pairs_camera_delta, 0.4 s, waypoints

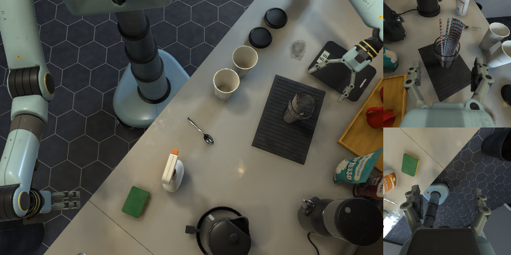R -378 209 855, 0 23 97, -99 12 -3, 104. L 423 -129 995, -64 64 42, -65 -75 16, 104. Camera 1120, 0 -23 -97

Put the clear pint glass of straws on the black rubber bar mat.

R: position x=+0 y=+0 z=+0 | L: position x=+0 y=-1 z=+0 rotation rx=-0.4 ry=-0.2 rz=+0.1
